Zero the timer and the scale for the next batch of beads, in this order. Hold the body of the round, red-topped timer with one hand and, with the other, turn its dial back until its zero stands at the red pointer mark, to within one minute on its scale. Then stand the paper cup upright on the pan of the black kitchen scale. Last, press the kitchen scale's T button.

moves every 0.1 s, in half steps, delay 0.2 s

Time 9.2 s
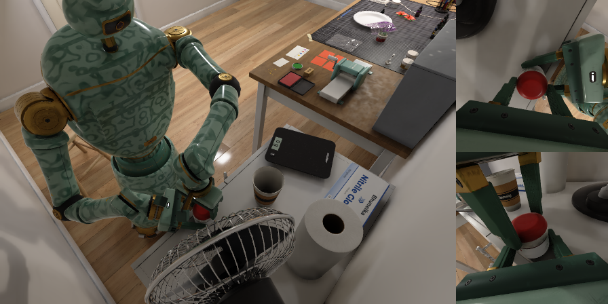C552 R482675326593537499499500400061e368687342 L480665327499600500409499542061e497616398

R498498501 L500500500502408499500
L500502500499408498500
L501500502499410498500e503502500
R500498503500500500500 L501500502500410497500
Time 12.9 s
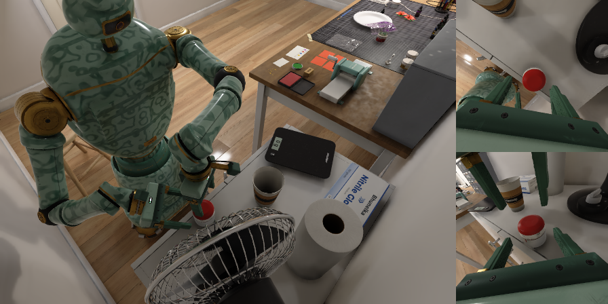C552 R470662326592540502502501400088e361680331 L484651330507599493466496406081e504610403

R478444504499494508500 L544474537487526483508
R482464503499496506500 L544476537488526481500
R488480501500496503503 L544480537488526481508
L544482537488528481500e544504560
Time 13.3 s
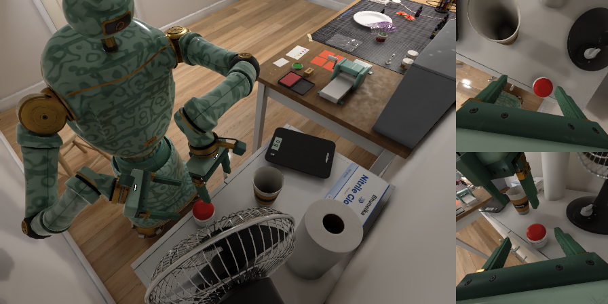C552 R464648327588546506507501400088e363672321 L495645339520596478445493417097e515607414

L546482537488528481505
L546486537489526483500
R498500501500500500503 L545488536487526483500
R498498501500500500503 L545490536487526483500
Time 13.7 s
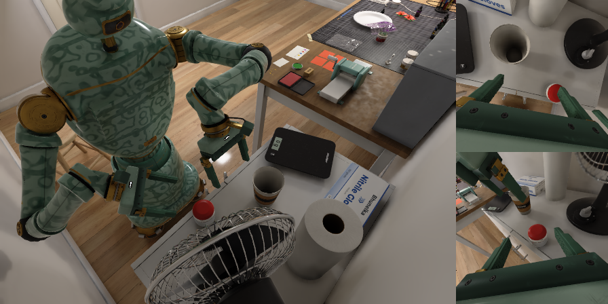C552 R464647327588547507508501400088e363671320 L505641346527590465428494431110e524608428

L543492533489524483500
L540496525491522485500
L531500517491516489500
L521502511494510492500
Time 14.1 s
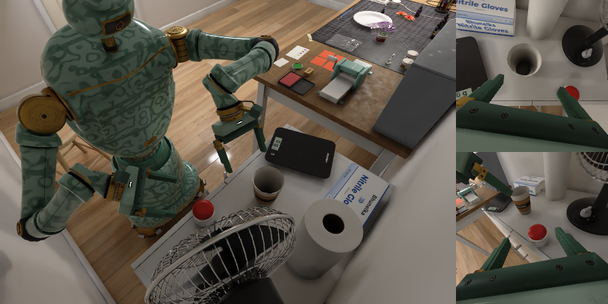C552 R464647327588547508508501400091e363671320 L514640353530582451416498446110e530611443

L510502507496506495500
hold
hold
hold
